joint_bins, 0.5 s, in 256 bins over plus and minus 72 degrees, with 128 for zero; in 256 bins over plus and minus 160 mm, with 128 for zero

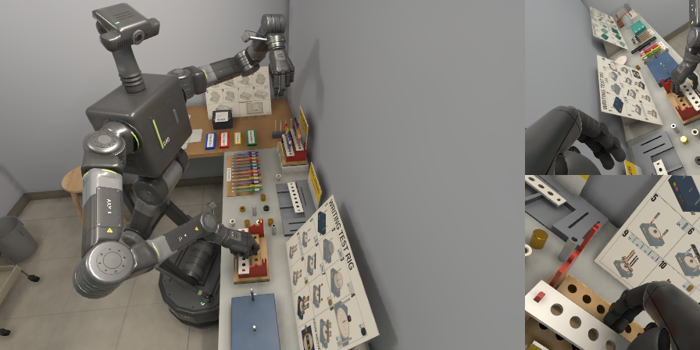R joints 67 59 -112 123 11 -48 81, 360 -189 69, 2 2 -100, 94 33 2, 43, tips 14 18 124, 24 76 125, 6 76 125, -10 40 64, -22 39 59. L joints 84 58 -45 106 108 -91 -7, 397 219 488, 0 -5 -100, -48 88 -4, 13, tips 15 -33 125, 23 -61 126, 6 -61 125, -10 -40 66, -21 -39 60. Torso joints 385. Base. Camera 599 -689 928, -21 71 -67, 97 25 -4

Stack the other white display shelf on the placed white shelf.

143 122 130 137 147 115 124 114 128 128 128 128 128 128 128 128 128 128 128 129 128 128 128 128 128 128 128 128 128 128 36 128 128 128 128 128 128 128 128 128 128 128 128 128 128 128 127 128 128 128
